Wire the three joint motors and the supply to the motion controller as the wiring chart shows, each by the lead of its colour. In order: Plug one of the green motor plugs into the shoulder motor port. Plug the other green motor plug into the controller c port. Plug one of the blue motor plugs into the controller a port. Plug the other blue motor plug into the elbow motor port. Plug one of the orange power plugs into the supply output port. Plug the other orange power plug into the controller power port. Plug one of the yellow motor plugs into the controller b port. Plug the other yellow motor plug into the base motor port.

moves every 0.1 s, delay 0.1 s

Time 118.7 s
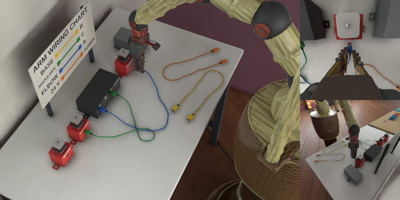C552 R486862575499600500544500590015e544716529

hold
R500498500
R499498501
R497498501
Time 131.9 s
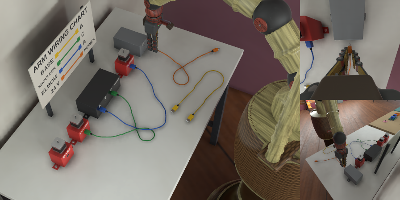C552 R501862605500600501545500590011e554723544

R496498501500499500500
R496499501
R496499502
R496498502
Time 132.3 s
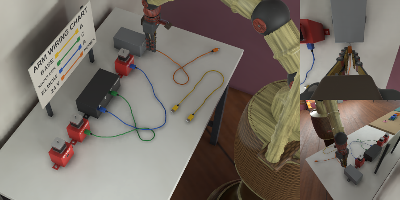C552 R499862606500600500544500590011e553725545

R496497502
R497498502
R497499502
R496498503
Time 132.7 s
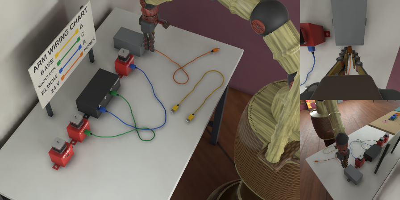C552 R497862607500600500544500590011e552726545

R494497504
R494497504
R493496505
R492496505
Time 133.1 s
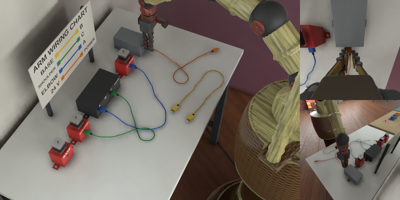C552 R496862607501600499544500590011e551728545

R490496506
R489496506
hold
hold
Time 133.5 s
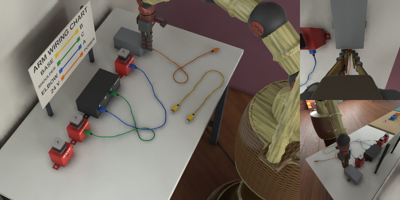C552 R495862608502600499544500590011e550730546

R495496504
R497496503
R499496502
R500497501
